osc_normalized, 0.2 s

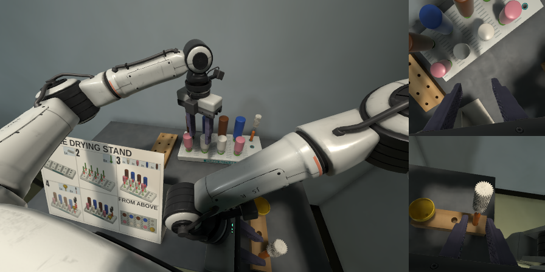R 251 -73 111, 11 -64 -76, -98 -18 0, 35. L 490 170 199, 0 0 -100, -26 -97 0, 58. Base. Head 20 44. Camera 147 28 560, 67 25 -70, 34 -94 0

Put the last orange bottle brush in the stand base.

[0.021, -0.121, -0.144, 0.000, 0.000, 0.000, 0.46, 0.000, 0.000, 0.000, 0.000, 0.000, 0.000, 0.10, 0.000, 0.000, 0.000, 0.000, 0.000]
